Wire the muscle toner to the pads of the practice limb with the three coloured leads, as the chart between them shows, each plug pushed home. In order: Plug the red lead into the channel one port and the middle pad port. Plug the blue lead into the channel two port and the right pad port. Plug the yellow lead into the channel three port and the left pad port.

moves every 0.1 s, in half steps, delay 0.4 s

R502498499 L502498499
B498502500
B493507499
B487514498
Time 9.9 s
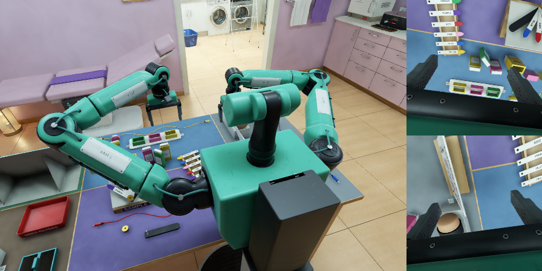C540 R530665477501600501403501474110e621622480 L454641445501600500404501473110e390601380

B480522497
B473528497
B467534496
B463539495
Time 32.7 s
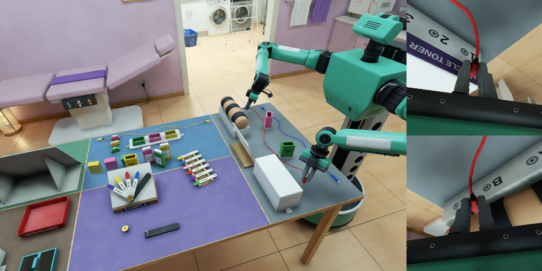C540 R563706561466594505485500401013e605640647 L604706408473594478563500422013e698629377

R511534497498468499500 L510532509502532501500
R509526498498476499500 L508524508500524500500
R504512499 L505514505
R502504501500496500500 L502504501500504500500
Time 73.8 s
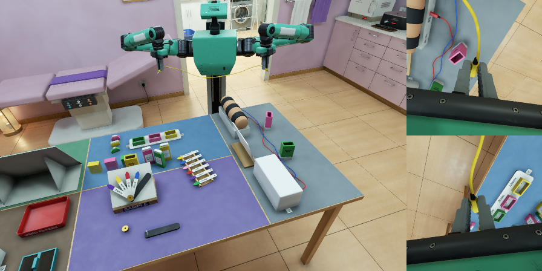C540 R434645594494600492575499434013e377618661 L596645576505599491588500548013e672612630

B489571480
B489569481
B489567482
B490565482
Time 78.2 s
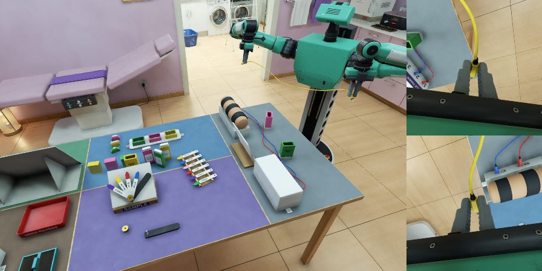C540 R563645605490600498511500401013e564618694 L671645482498599490597500476013e761612473

B528561448
B526559450
B524556452
B523552455
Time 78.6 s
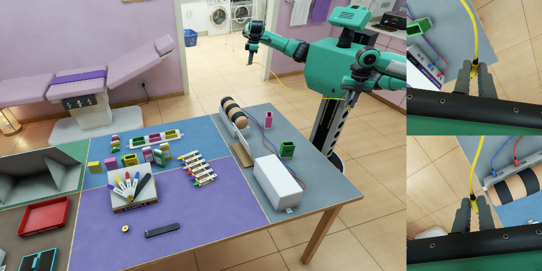C540 R571645598490600500492500400013e592618685 L653645457496599491591500458013e737612427

B521548460
B519544463
B516539467
B514534471
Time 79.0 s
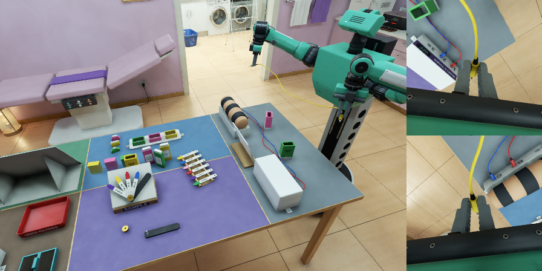C540 R576645593490600502477500403013e609618676 L637645441495599491584500445013e716612400

B512529475
B510523480
B507517486
B504512491
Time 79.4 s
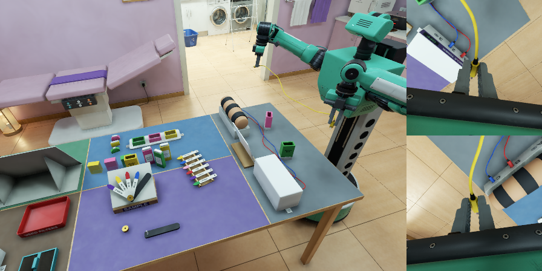C540 R579645588491600503467500406013e620618668 L623645430494599492577500437013e699612382

B502506495
hold
hold
hold
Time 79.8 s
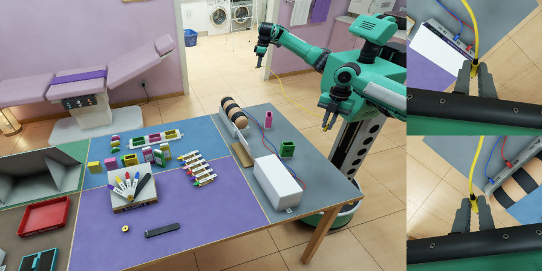C540 R581645585491600503462500407013e624618664 L617645426493599492574500433013e692612376

hold
hold
hold
hold
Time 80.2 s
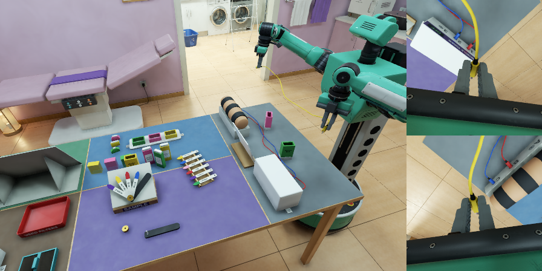C540 R581645586491600503461499408013e625618664 L616645426493599492573500432013e690612375

R510502481502500502500 L507502507498504502500
R518506461501500504500 L509506516497508504500
R528510436503498507500 L514512523495510505500
R535514419502498509500 L517516528495512507500
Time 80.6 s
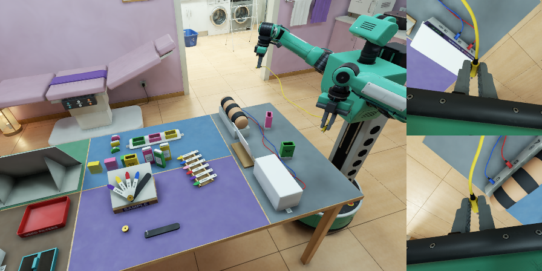C540 R581645585491600503461500408013e625618664 L616645426493599492573500432013e690612375

R540518406504498509500e456464441 L520518534495516507500
R543520398504498509500e451458426 L521520539495518507500
R544518396504498511500e449458415 L521520539494518509500
R544518396502498511500e451462405 L521520539494518509500
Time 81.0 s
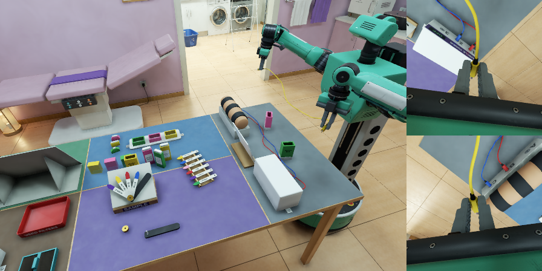C540 R584647578488599505462500408013e622616660 L617646429491599490570499429013e690612375

R546518397502498511500e454462396 L521520541494518509500
R544520396504498511500e458462388 L521520541494518509500
R540526398504498511500e461470381 L517524540496518509500
R531534402502498509500e466482380 L511534537496518509500
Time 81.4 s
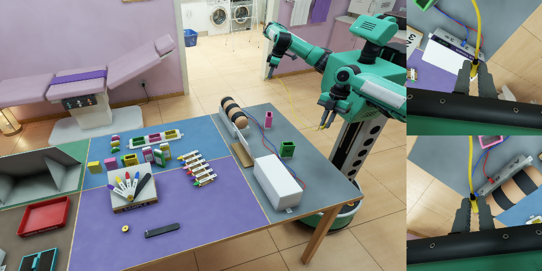C540 R593651557480598508463500407013e612608644 L621651437483598487561500421013e690612375

R512550415503500507500e469498396 L497550528497516507500
R492564433501504506500 L484562521497514506500
R474576454499506504500 L472574511499512504500
R460580472500506502500 L465578504500510502500e476530496
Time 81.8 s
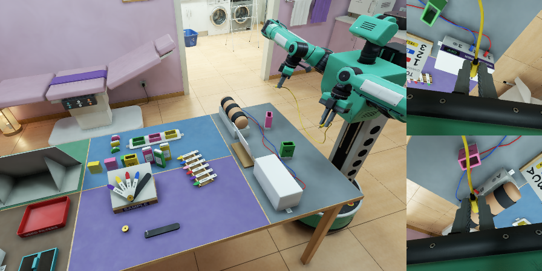C540 R602657532471595511465500406013e601598614 L625657446474595486548500412013e687612376

R455582481500506500500 L462580499500508502500e476530498
R452582487498506502500 L460578497500506502500e471534501
R451582489498506502500 L460578495502506500500e473536501
R451580489500506500500 L460578495502506500500
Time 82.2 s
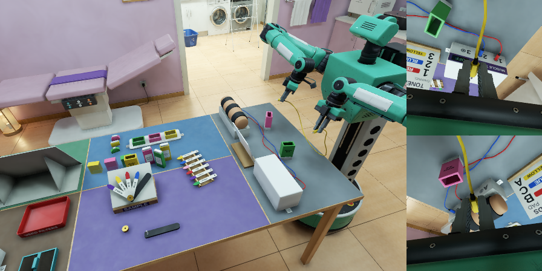C540 R600671518469594513462500408013e595604599 L620671449469594487539500408013e681617376

R457574492500506500500 L464572495500506502500
R462568497 L468564496500506502500
R466564506500504502500 L472556499500506500500
R469560513 L473554501500506500500
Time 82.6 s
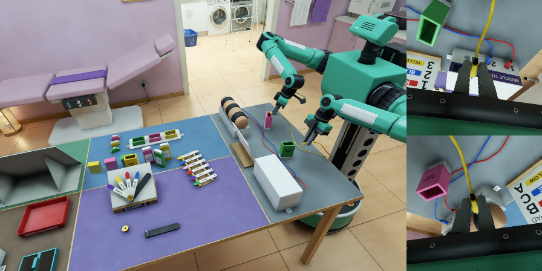C540 R589689514469594515458500409013e591615594 L611689448468594489535500406013e676624376

R470558521498494500500 L475552501
R472554527498486500500e495528526 L480548500500504500500e480516508
R480540533500478502500 L484536501500504500500
R487524536500472502500 L490522500
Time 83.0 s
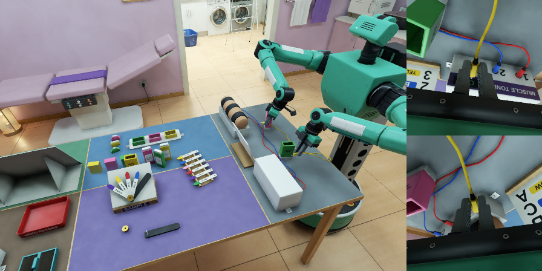C540 R582702513470594516455500411013e589622593 L605702446468594490531500405013e672629377

R493512535500468500500 L496514499
R495510536500468500500 L498510502
R496508534500468500500 L496510501
R496508534500468500500 L496510499
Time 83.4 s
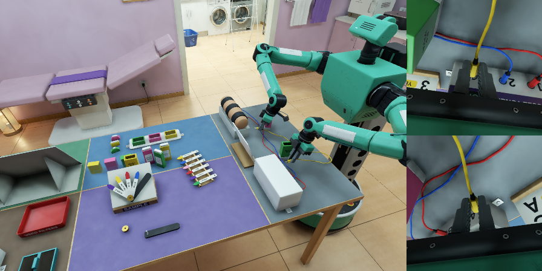C540 R576714518468594513463500407013e588627598 L600712446468594491528500404013e668633378

R496508534500468500500 L496510499
R498508534500468500500 L498510500
R498508534500468500500 L498510500
R498508534500468500500e515500548 L498510502500502502500
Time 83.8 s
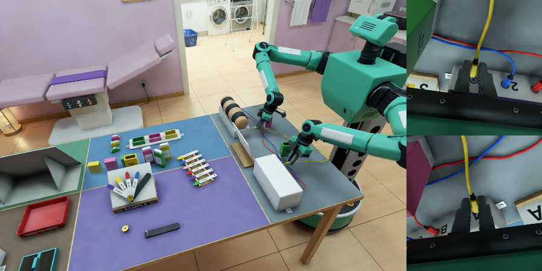C540 R575717526466594504489500401013e590628611 L599716446467594491528500404013e666635378

R497508528500474500500e513498539 L498508502
R498506522500480500500e511498530 L498506500500500500500
R500502512500488500500
hold
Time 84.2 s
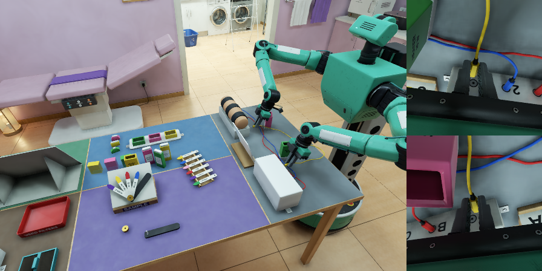C540 R574719533466594496514500401013e593629622 L598719445467594491528500404013e666636379

hold
hold
R498498500 L498498498
R496498501 L495500495
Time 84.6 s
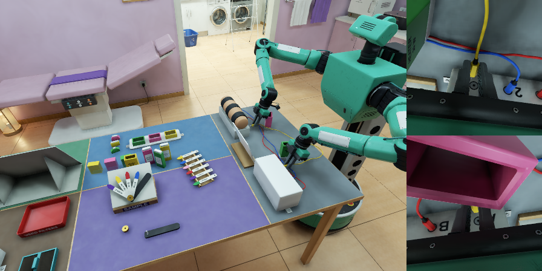C540 R573720537467594491526500403013e595628626 L597720445467594491527500404013e665636379

R494498501 L493500493
R494498501 L494500491
R494498499 L495498493
R492498499 L493498495
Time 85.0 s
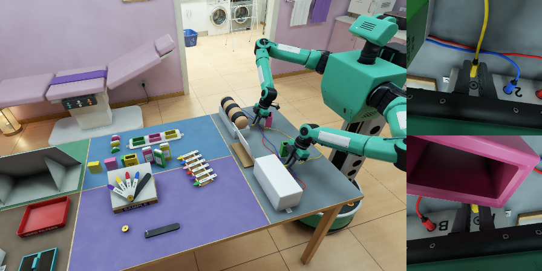C540 R572720537467594491526500403013e595628626 L597720445467594491527500404013e665636379

R492498499 L491498494
R492498499 L491500496
R492498499 L493500497
R492498499 L492498499
